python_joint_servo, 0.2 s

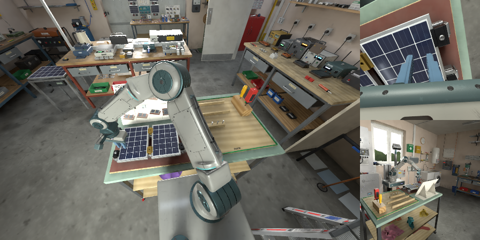R joints -19 40 45 102 -34 53 -84, 374 399 139, -1 -1 -100, 28 96 -1, 22. Torso joints 609. Base. Camera 0 138 736, 64 -11 -76, -17 -99 0
arm.servo_j([-0.335, 0.703, 0.783, 1.785, -0.597, 0.923, -1.473])
arm.gripper.move(0.022)
torso.move(0.609)
base.move(0.000, 0.000, 0.000)

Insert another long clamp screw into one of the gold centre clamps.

arm.servo_j([-0.162, 0.634, 0.816, 1.929, -0.599, 0.855, -1.529])
base.move(0.000, 0.000, -0.001)
